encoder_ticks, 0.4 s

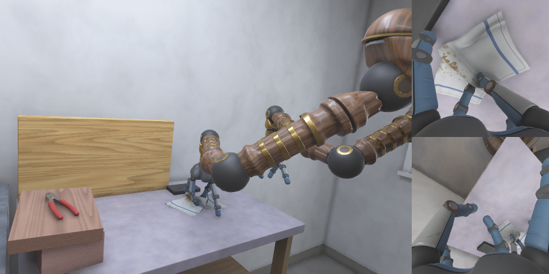R joints -76 57 76 102 -59 -108 -97, 609 39 1033, 0 0 -100, 17 98 0, 26, tips 0 -23 179, 145 0 158, 0 23 179, -146 0 158. L joints 55 52 -83 91 50 -94 123, 702 327 906, 4 0 -100, 3 -100 0, 0, tips 0 1 180, 124 0 172, 0 -18 180, -124 0 173. Torso joints 469. Camera -236 1004 1385, 80 -57 -16, -56 -82 11
1185,2695,2914,3206,1381,821,948,26,0,-23,179,145,0,158,0,23,179,-146,0,158,2677,2640,1099,3082,2620,980,3445,0,0,1,180,124,0,172,0,-18,180,-124,0,173,469

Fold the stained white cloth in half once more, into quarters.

1184,2695,2914,3209,1381,820,946,26,0,-23,179,145,0,158,0,24,179,-146,0,157,2679,2659,1112,3109,2642,954,3459,0,0,-32,157,116,0,177,0,28,144,-116,0,177,469
